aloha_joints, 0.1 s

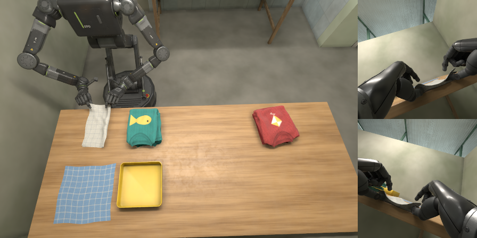R joints 63 33 -119 97 -67 -78 144, 504 -60 28, 82 43 -38, 42 0 91, 8, tips 15 31 124, 16 63 125, 6 43 74, -10 40 66, -21 39 59. L joints 28 34 -70 96 -89 -47 136, 505 44 27, 81 -45 -38, -42 0 -91, 8, tips 15 -30 124, 16 -63 125, 6 -43 74, -10 -40 66, -21 -39 59. Torso joints 271. Base. Camera 1102 468 1074, -42 1 -91, 5 100 -1
[0.494, 0.586, -1.223, 1.674, -1.562, -0.822, 2.381, 0.09, 0.015, -0.030, 0.124, 0.016, -0.063, 0.125, 0.006, -0.043, 0.074, -0.010, -0.040, 0.066, -0.021, -0.039, 0.059, 1.094, 0.582, -2.069, 1.692, -1.164, -1.367, 2.516, 0.08, 0.015, 0.031, 0.124, 0.016, 0.063, 0.125, 0.006, 0.043, 0.074, -0.010, 0.040, 0.066, -0.021, 0.039, 0.059, 0.271, 0.000, 0.000, 0.000]

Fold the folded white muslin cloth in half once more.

[0.496, 0.583, -1.224, 1.668, -1.563, -0.820, 2.385, 0.04, 0.015, -0.029, 0.124, 0.016, -0.064, 0.125, 0.006, -0.043, 0.075, -0.010, -0.040, 0.067, -0.021, -0.039, 0.060, 1.094, 0.579, -2.067, 1.684, -1.163, -1.365, 2.520, 0.10, 0.015, 0.029, 0.124, 0.015, 0.065, 0.126, 0.005, 0.043, 0.074, -0.010, 0.040, 0.067, -0.021, 0.039, 0.060, 0.271, 0.000, 0.000, 0.000]
